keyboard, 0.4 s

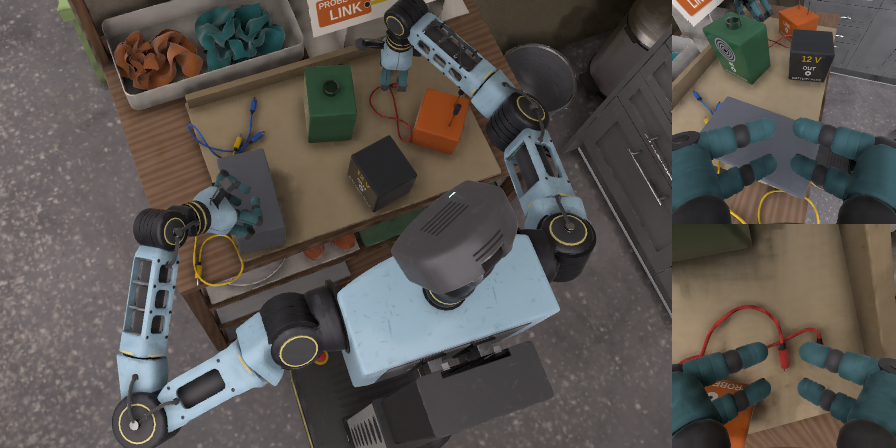R 216 1345 826, 0 100 0, 3 0 100, 23, tips 19 -20 109, 19 19 109, -19 19 109, -19 -19 109. L -77 1210 464, 62 61 49, 62 0 -79, 12, tips 19 14 109, 19 -14 109, -19 -14 109, -19 13 109. Base. Camera 2285, 6 94 33, 100 -7 0

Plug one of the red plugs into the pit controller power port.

R> f25 L> d1 f1
